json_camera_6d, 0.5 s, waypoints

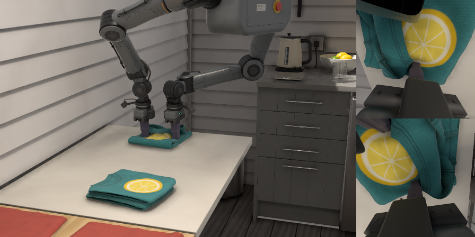R -9 76 2076, 4 94 32, 45 -31 84, 0. L -143 68 2109, 4 94 33, -44 31 -84, 0. Base. Camera 647, -1 -96 -26
{"right": {"position": [-0.009, 0.076, 2.076], "rotation": [-0.894, -0.109, 0.435, 0.446, -0.308, 0.840], "gripper": 0.000}, "left": {"position": [-0.143, 0.068, 2.109], "rotation": [0.895, 0.109, -0.432, -0.444, 0.311, -0.841], "gripper": 0.000}, "base": [0.000, 0.000, 0.000]}

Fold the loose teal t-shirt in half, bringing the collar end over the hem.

{"right": {"position": [-0.009, 0.080, 2.077], "rotation": [-0.894, -0.112, 0.433, 0.446, -0.308, 0.840], "gripper": 0.040}, "left": {"position": [-0.143, 0.072, 2.109], "rotation": [0.895, 0.110, -0.431, -0.443, 0.311, -0.841], "gripper": 0.040}, "base": [0.000, 0.000, 0.000]}
